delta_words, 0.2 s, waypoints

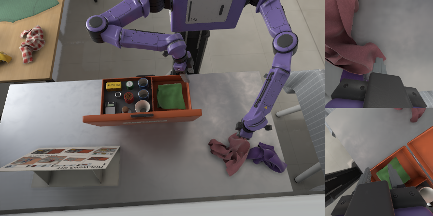R 121 918 576, 36 92 -15, -38 0 -92, 50. L 386 1076 324, 0 100 0, 29 0 96, 0. Base. Camera 1111, -1 92 40, 100 1 0

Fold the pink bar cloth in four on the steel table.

R away 1 tipaway 0 L left 1 up 1 away 15 tipaway 0 open 3 B509500500
